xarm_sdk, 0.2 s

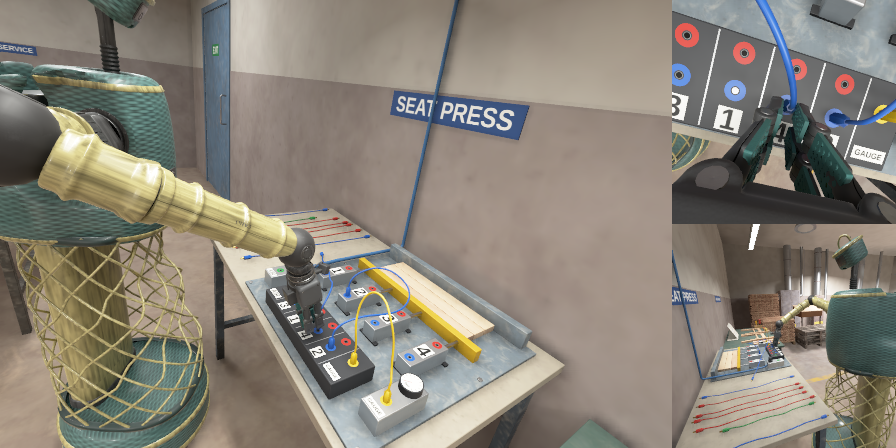R 702 -383 95, 24 14 -96, 51 -86 0, 14. Base. Camera 688 -1067 649, 6 92 -38, 99 -1 12
arm.set_servo_cartesian([702.1, -382.7, 95.4, -179.9, -15.9, 30.6])
arm.set_gripper_position(106)
base.move(0.0, 0.0, 0.0)

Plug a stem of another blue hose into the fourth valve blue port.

arm.set_servo_cartesian([701.7, -383.3, 86.0, -179.8, -15.5, 30.6])
arm.set_gripper_position(0)
base.move(0.1, 0.0, 0.0)
